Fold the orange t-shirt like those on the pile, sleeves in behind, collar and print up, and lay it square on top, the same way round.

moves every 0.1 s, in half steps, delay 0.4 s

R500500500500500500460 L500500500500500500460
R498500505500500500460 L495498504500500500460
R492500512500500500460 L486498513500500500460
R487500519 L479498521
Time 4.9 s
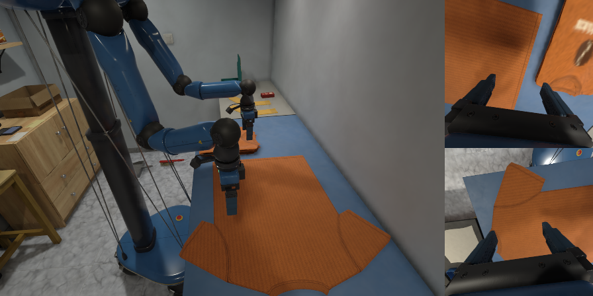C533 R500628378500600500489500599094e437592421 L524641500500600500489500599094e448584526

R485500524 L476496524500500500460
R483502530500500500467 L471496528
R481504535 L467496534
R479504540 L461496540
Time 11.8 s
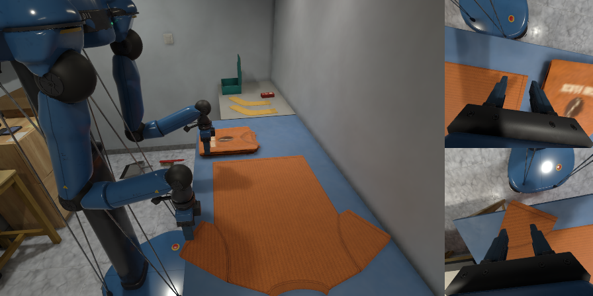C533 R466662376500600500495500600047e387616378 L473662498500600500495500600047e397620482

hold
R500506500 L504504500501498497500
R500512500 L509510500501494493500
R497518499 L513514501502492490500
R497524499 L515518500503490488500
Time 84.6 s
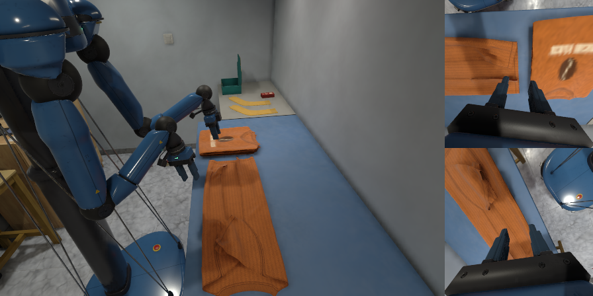C533 R462647428526596493408527527043e402623375 L486647509519598500514497599042e403620491

R485510540503508503500 L489508505492470501500
R486510537503506503500 L489508505494472501500
R487508534501506502500 L489510505494472501500
R489508534501506502500 L491508504493474503500
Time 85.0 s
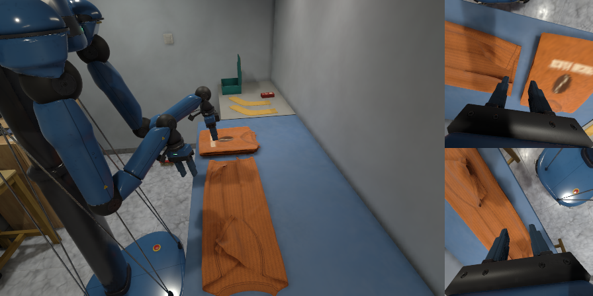C533 R459649437525597492409526532043e405624380 L484649510517599498490504599042e402620491

R489508534501506502500 L491508504493474503500
R489508534501506502500 L493508503494476501500
R488506532501506502500 L492508501494476501500
R489506529501506502500 L491506504494478501500
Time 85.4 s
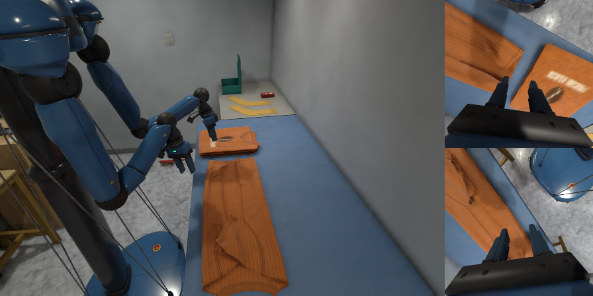C533 R456652446523597491411524538043e408623385 L481651511517598496468509594042e399621491

R488506527501504502500 L491506504495480502500
R490504526501504502500 L492506501495480502500
R490504526501504502500 L492506501496480502500
R490504522501504502500 L493504503496482502500
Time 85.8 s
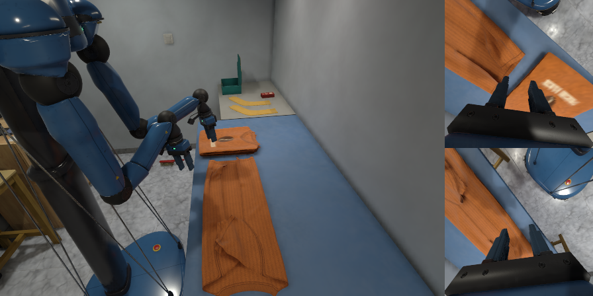C533 R454654454521597490413523543043e410623391 L479653512516598494449514585042e398621491

R492504521501504502500 L495504502496484500500
R494504520500504500500 L495504502496484500500
R493504519500504500500 L495504502496486502500
R492502517501504502500 L496504502496486502500
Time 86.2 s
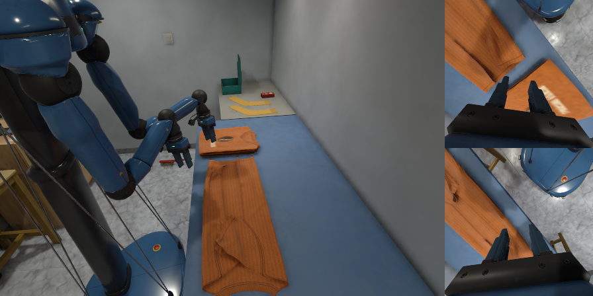C533 R452655459520598490414522545043e411622395 L478655513516598493438516577042e397621491

R494504516 L496504502496486502500
R496504515500502500500 L496504502498488501500
R495502513500502500500 L496504502497490499500
R495502513501502502500 L496502502497490499500
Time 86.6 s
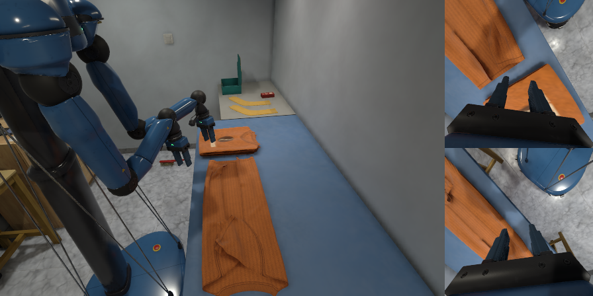C533 R450656463519598489415522548043e412621398 L476655513516598492429518568042e396622491

R495502513501502502500 L495502502498490501500
R494502511500502500500 L496502500496492502500
R494502511500502500500 L496502500496492502500
R496502511 L498502501498492501500
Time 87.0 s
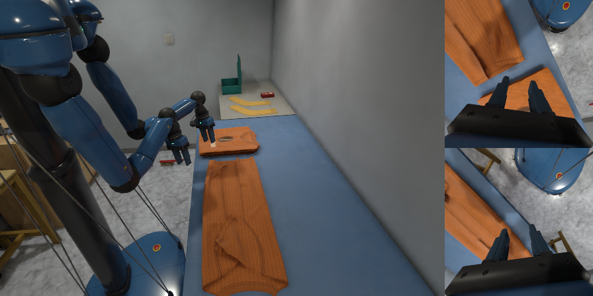C533 R449657467518598489416521550043e413621401 L476657514517598491422519560042e394622491

R498502510501502502500 L498502501498492501500
R498502505
R499500503
hold
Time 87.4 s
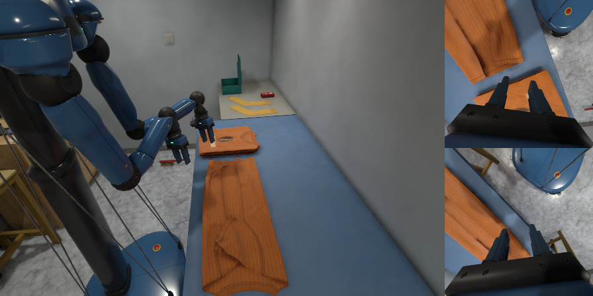C533 R448657469517598489416521551043e413620403 L475657514517598490419519555042e394622491

hold
hold
B500503496
B500509488
B501517479
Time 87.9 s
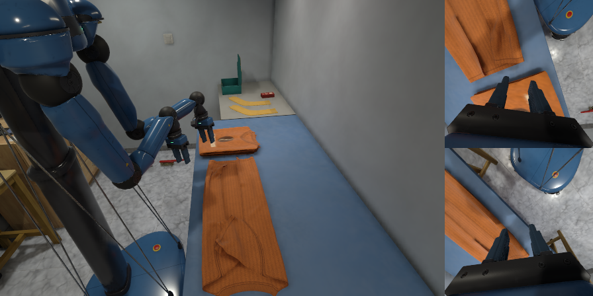C533 R447657471516598489417520552043e413620404 L475657514516598490417520552042e394622491

B501523471
B502529464
B502535456
B503540449
B504544443
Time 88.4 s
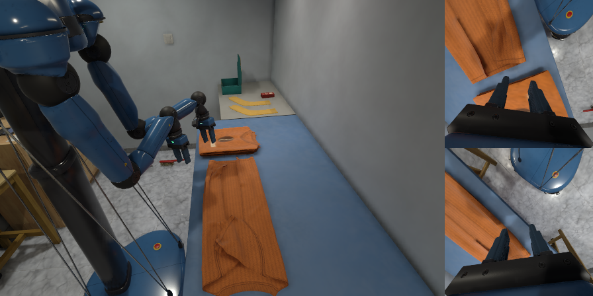C533 R448657472516598489419520556043e410620408 L477657513516598489419519556042e396622496

B504548438
L501502502 B504552434
B505555430
B506557428
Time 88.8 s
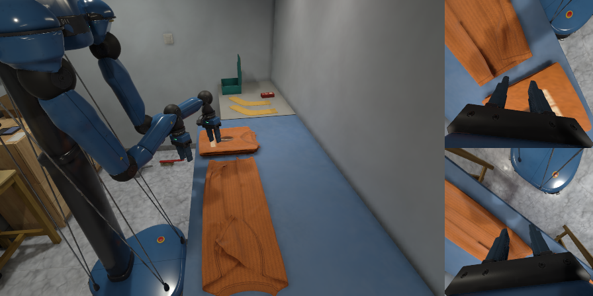C533 R451657477514598486428520566043e404620419 L486657514514598487428520567042e404622508

B506557426
B506558426
B506557426
B505556428
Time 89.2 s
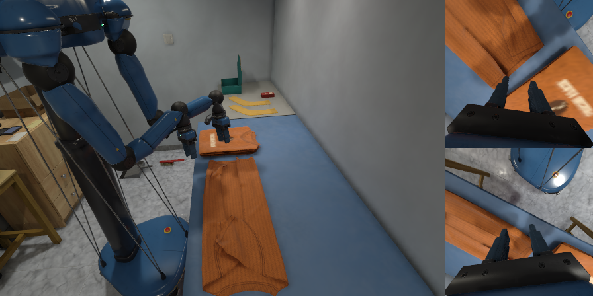C533 R457657483511598484443520580043e399620436 L498657512511598484443520580042e417622523

B505554431
B504551434
B504547439
B503544444
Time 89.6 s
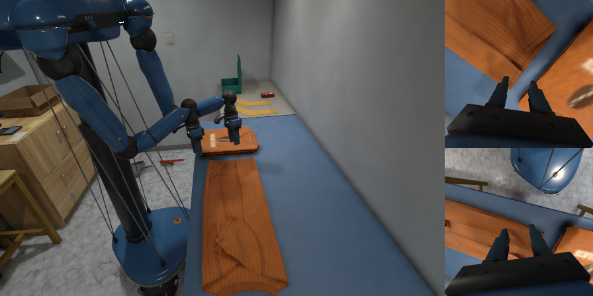C533 R465657487507598481462520591043e398620455 L512657507507598482463520591042e435622536

B503539450
B502533457
B502527465
B501521473
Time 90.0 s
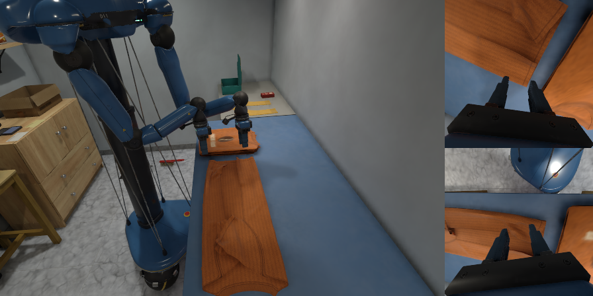C533 R471657490504598480479520596043e399620467 L521657501504598481479520596042e448622542

B501515481
B500508489
hold
hold
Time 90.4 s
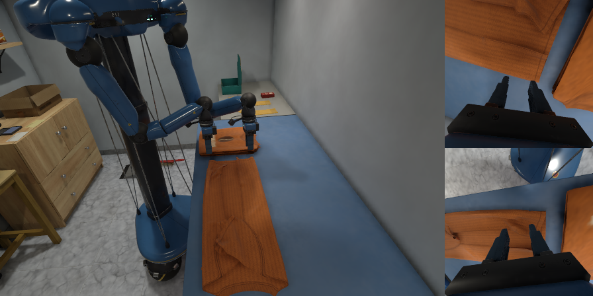C533 R476658491501598480492520598043e402620478 L527658495501598480492520598042e460622546

hold
hold
hold
hold
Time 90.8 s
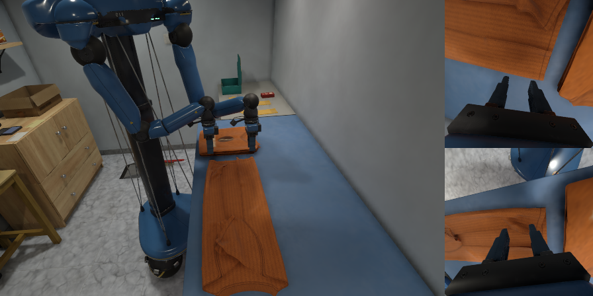C533 R478658491500598480496520598043e403620481 L529658493501598480496520598042e464622546

R501510506503500501500 L501510506503500501500
R500520511506500499500 L500520511506500499500
R501528513509500500500 L500528515509500500500
R502534514511500500500 L501534517511500500500
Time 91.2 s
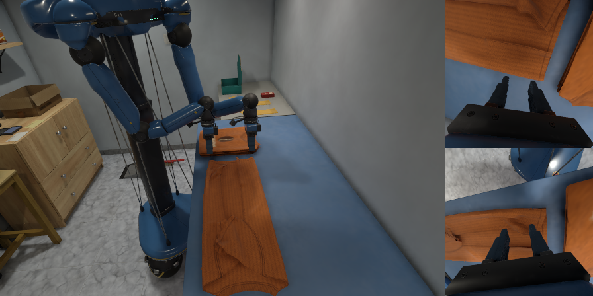C533 R477657491500598480496520598043e403620481 L528657493501598480496520598042e463622546

R506542517513500501500 L503542521513500501500
R505548520515500500500 L503548521515500500500
R505550520515500500500 L502550519513500501500
R501552517513500501500 L501550517512500501500
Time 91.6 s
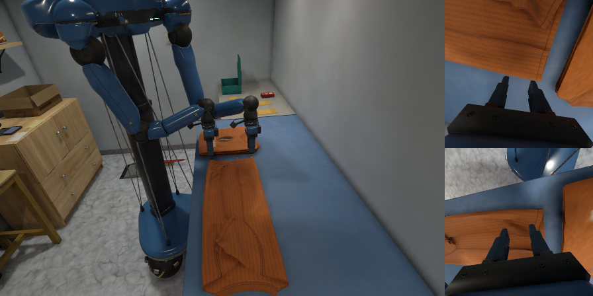C533 R478661493500599484495516599043e402620481 L528661495500599484496516599042e463622547

R500548511 L501546513
R499542507504500498500 L501542508504500498500
R500534504504500498500 L499536507504500498500
R499528503 L497528503
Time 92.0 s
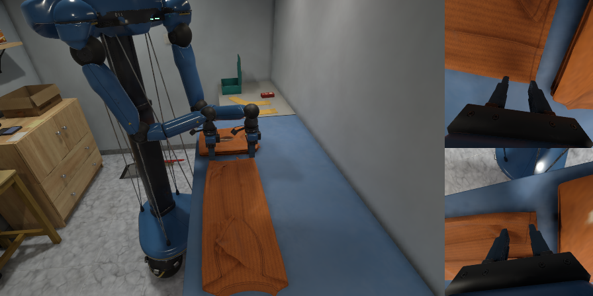C533 R479672497500600494496506600043e402620480 L529672499500600495496505600042e463622546

R498520501502500499500 L498520501
R498516501 L500516500
L500508500503500501500
L500502500
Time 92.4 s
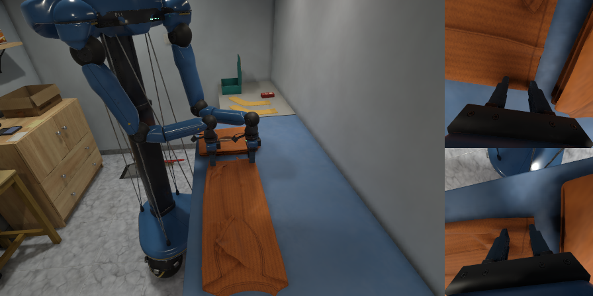C533 R479682499500600499496501600043e401620480 L529682502500600499496501600042e463622547

R500502500 L500500500500500500500
hold
hold
L500502500
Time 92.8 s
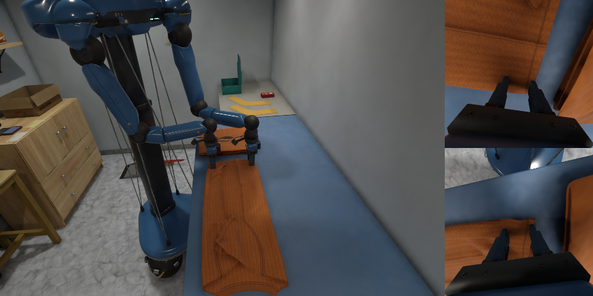C533 R479685499500600500496500600043e401620480 L529685502500600500496500600042e463622546

hold
R499504498 L500504500
hold
R500504500 L500504500
L500506500
R500504500
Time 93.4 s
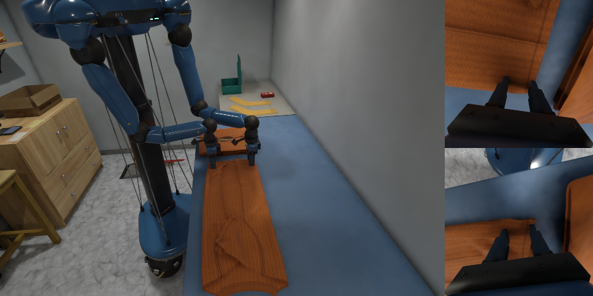C533 R479685499500600500496500600043e401620480 L529685502500600500496500600042e463622546

hold
hold
hold
L500506500
R500506500
hold
R500504500
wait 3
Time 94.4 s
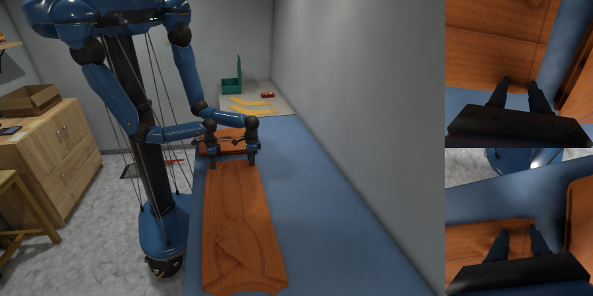C533 R479685499500600500496500600043e401620480 L529685502500600500496500600042e463622546

hold
R500504500501500502490 L500506500500500500490
R500504500501500502490 L500506500500500500490
R500504500500500500490 L500506500498500501490
hold
R499506498
L500506500500500500503
R501504497500500500493 L499506498500500500494
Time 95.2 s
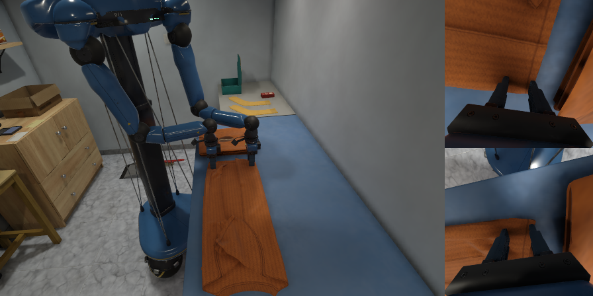C533 R479685499500600500496500600039e402620480 L529685502500600500496500600042e463622546

R500504496 L498506496
R501506493500500500490 L499506494500500500490
R500506491500500500490 L500506491
R499504492500500500490 L500506491501500502490
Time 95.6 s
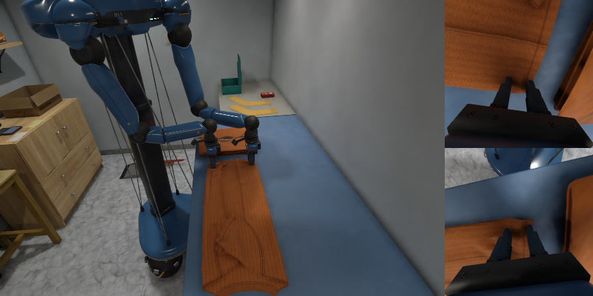C533 R479685499500600500496500600033e401620480 L529685502500600500496500600033e463622546

R500504491 L499506494
R500506491498500501493 L499508494498500501490
L499506492498500501490
R499506494 L499506494500500500493
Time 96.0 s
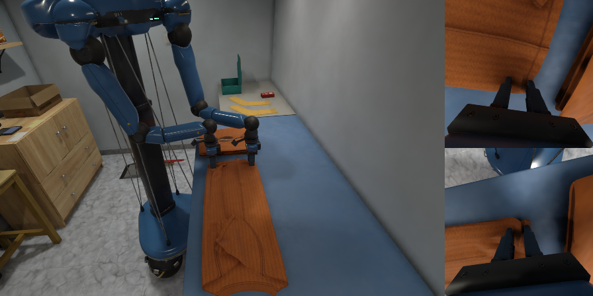C533 R479685498501600500496500600016e401620479 L529685500500600500496500600027e463622546

R500506491 L499506494500500500494
R500506489 L499506492500500500495
R500504489 L500508491
R499506492 L501506493
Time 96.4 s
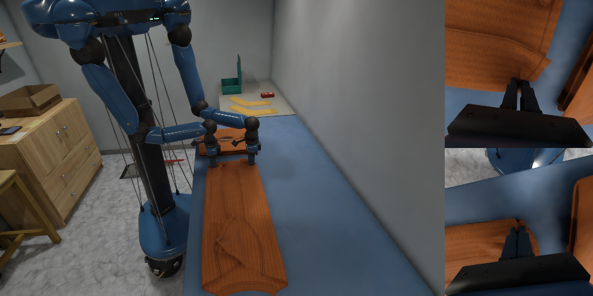C533 R479685497500600500496500600007e401620479 L529685499500600500496500600005e464622545

hold
hold
hold
hold
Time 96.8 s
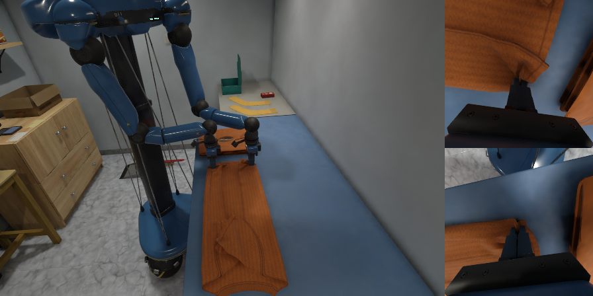C533 R479685495500600500496500600007e401621479 L529685498500600500496500600002e465621544

hold
R499498494 L500498496498500501500
R500488489496500502500 L500490491496500502500
R501478487 L501480488496500500500
R501470488496498500500 L501472487496500500500
R500466485491498500500 L500466485494500501500
R501460482491500500500 L500460480491500500500
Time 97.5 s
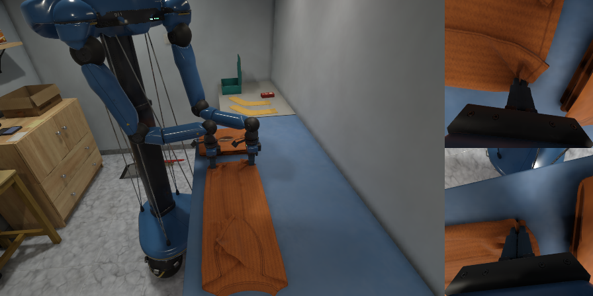C533 R479685495500600500496500600006e401621479 L529685497500600500496500600002e465621544

R501454478491500500500 L500454476491500500500
R501452473489500500500 L501450473491500500500
R501450469487500501500 L503450468489500500500
R501450464487500499500 L501452464487500501500
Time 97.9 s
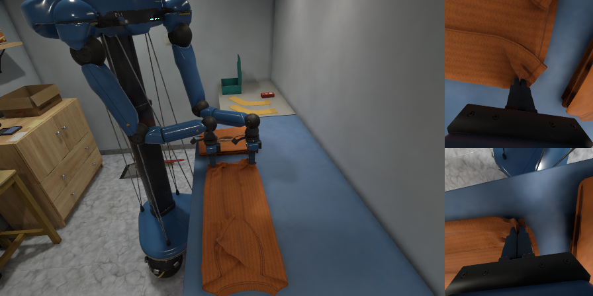C533 R479679491500600496495504600006e400621479 L529679494500600496496504600002e465621544

R501454462488500499500 L501454462487500499500
R501460464489500500500 L501458464488500499500
R503468468489500500500 L501466469491500500500
R502474471491500500500 L502474471492500501500
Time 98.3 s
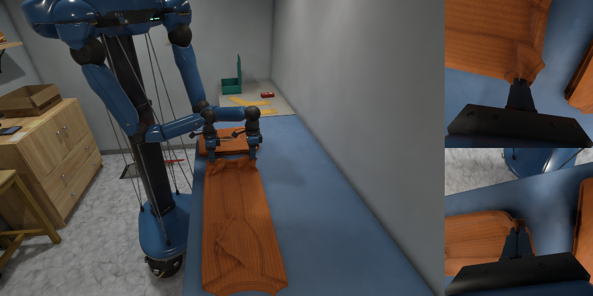C533 R479668486500599488495512599006e401621478 L530669488500599488495512599002e466621543

R502480475 L502480475494500501500
R502482479496500500500 L501482478495500498500
R501486482494500501500 L501486482495500498500
R499488487 L501488487496500500500
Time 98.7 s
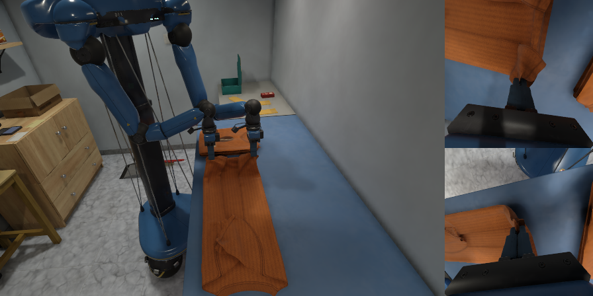C533 R479659478501598480495520598006e402620478 L530660481501598480495520598002e468620540

R499494492
R501498497 L499498498
hold
hold
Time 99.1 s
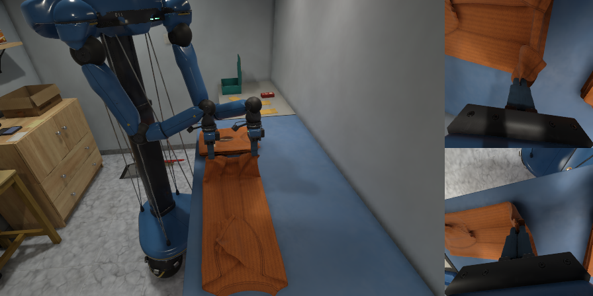C533 R480656473501597476495524597006e403620477 L530656476501597476496524597002e470619539

hold
hold
hold
B502497500
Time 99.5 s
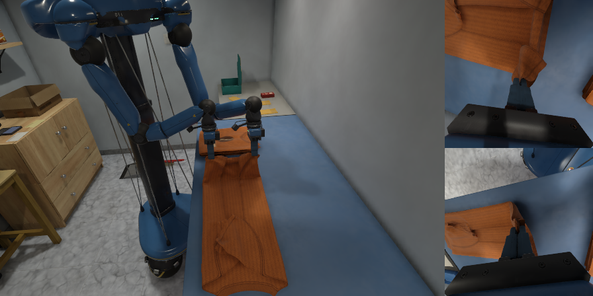C533 R480655472500597476495524597006e403620477 L530655475501597475495525597002e470619538

B506493500
B511488500
B516484500
B520479500
B524475500
B527472500
B530469500
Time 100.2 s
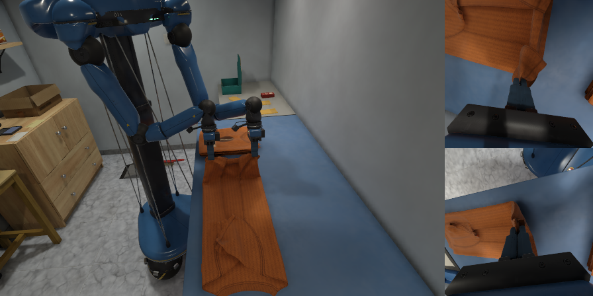C533 R480655469500597475495525597006e403620473 L530655472501597475495525597002e470619535

B533466500
B535464501
B537462501
B538460500
